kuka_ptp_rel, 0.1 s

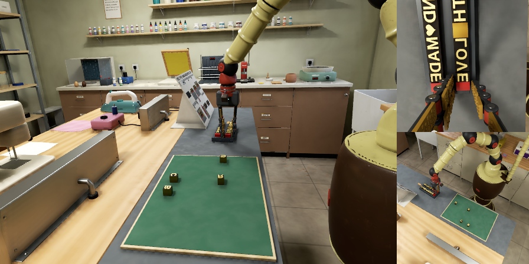R joints 21 26 32 80 1 41 54, 611 -223 44, 0 1 -100, -97 -24 0, 31. Torso joints 255. Base. Camera 246 772 400, 43 -84 -32, -89 -45 -4

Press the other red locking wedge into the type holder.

PTP_REL {A1 0.01, A2 -0.46, A3 -0.21, A4 0.17, A5 0.00, A6 0.50, A7 0.00}
